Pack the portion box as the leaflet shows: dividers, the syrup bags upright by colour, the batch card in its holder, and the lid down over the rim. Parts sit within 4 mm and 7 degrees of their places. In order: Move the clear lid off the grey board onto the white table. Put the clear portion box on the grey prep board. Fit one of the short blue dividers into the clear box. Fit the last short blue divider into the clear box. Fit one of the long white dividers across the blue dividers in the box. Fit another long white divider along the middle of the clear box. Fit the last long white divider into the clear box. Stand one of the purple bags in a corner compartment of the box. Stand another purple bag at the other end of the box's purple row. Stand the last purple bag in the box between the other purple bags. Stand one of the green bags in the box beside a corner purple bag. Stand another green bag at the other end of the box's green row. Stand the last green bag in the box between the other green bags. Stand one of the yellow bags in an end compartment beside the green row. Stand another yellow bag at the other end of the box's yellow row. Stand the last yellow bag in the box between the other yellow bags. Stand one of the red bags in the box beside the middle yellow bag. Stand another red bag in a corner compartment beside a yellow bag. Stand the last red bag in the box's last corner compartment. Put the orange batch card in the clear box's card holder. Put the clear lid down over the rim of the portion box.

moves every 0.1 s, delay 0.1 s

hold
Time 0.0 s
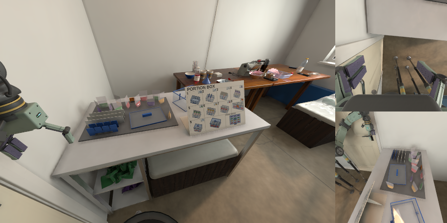C537 R403576304500600500594500534120e414544219

Re497506502
Re492515505
Re488523507
hold
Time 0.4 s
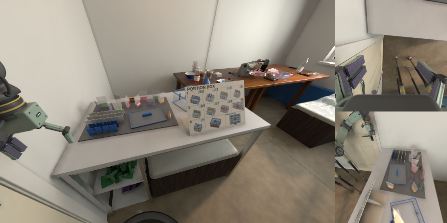C537 R403576304500600500594500534120e413546220

hold
Re499502501
hold
hold
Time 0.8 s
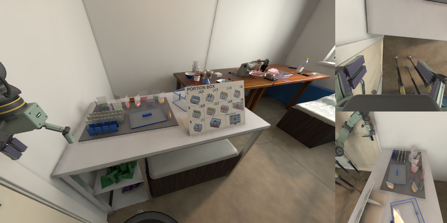C537 R403576304500600500594500534120e411551222

B501499500
B505496501
B513490503
B522482506
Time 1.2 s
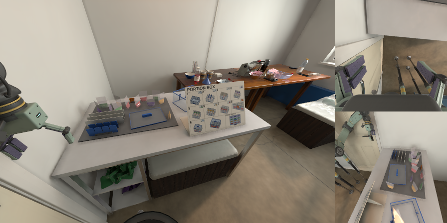C537 R403576304500600500594500534120e410551221

B531474508
B538469510
B543465511
B547462512
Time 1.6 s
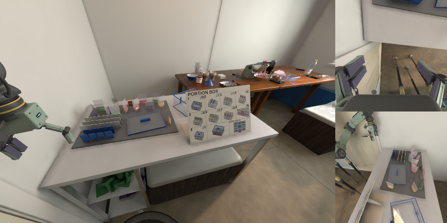C537 R403576304500600500594500534120e410551219

B548461512
B548461512
B548461512
B545463512
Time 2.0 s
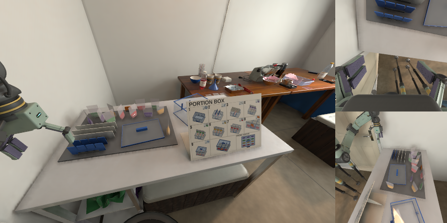C537 R403576304500600500594500534120e410551219

B540468510
B534473509
B526479507
B517485505
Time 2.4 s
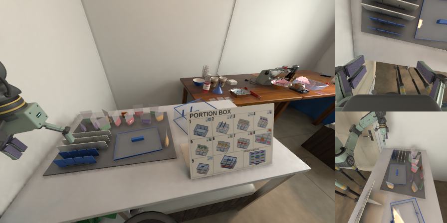C537 R403576304500600500594500534120e410551220

B508493502
hold
hold
hold
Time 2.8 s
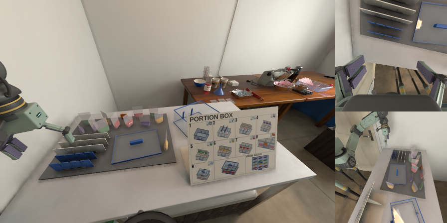C537 R403576304500600500594500534120e411551222

hold
hold
hold
R504500503500503500460e501496501
R508500507500508500460e502492503
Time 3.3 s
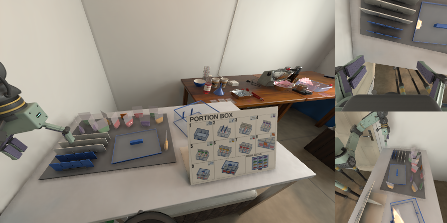C537 R403576304500600500594500534120e411551222

R514500512500513500460e503488507
R518500516500516500460e500493512
R521500518500518500460e497498517
R520500518500519500460e496500519
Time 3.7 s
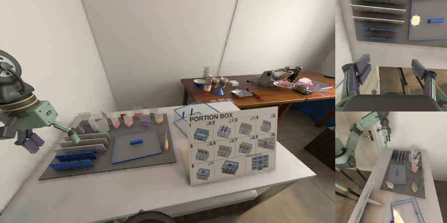C537 R409576309500600500599500517096e411547225

R520500518500519500460
R521500519500520500460
R521500519500520500465
R521500518500519500500
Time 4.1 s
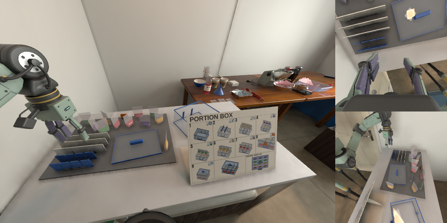C537 R418576317500600500599500489060e409548233

R521500518501519500500e498501521
R521500518501519499500e502493517
R521500518500519499500e506485516
R520500518500519500500e504490519
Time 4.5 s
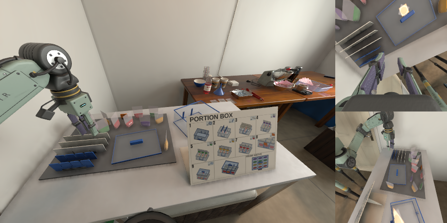C537 R427576325500600500592500461034e409547242

R521500519500519500500e501499523
R521500519500519500500e501502524
R521500518500519500500e501503524
R520500518501519500500e501504524
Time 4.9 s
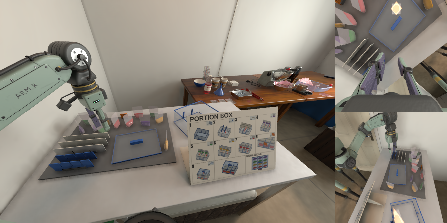C537 R436576333500600499577500437034e410545252

R520501518501519500500e502503524
R519502518500520500500e503503524
R518504516500520500500e503505522
R517507514500519500500e502507520
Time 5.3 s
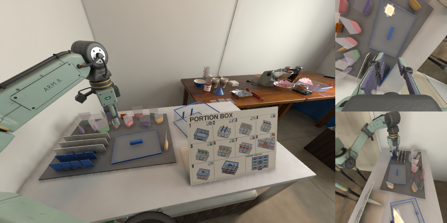C537 R444576340500600500556500417034e411546262

R515509513500519500500e502508519
R514512513500518500500e501509517
R514521513501513500500e500513515
R516533514501508499500e499514512
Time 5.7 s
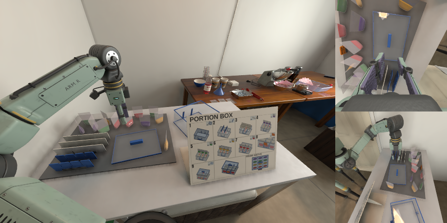C537 R451580346500600499532500405034e412549270

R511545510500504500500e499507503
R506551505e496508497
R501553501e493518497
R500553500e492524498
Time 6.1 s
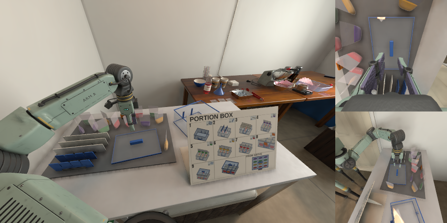C537 R455597350499600500524500403034e412554273

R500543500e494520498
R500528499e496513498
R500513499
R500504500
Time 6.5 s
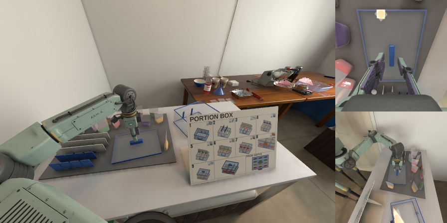C537 R456616350500600500524500403034e409562273

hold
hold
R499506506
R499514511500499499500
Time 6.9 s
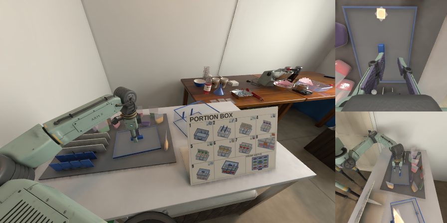C537 R456617350500600500524500403034e409562273

R499520510
R500520505
R500518500500500500466
hold
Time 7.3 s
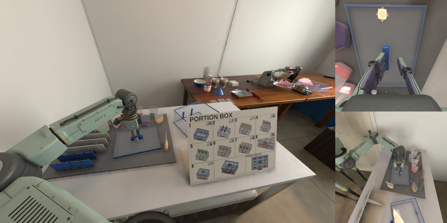C537 R455621354500600502525502403033e409566276

hold
hold
hold
hold
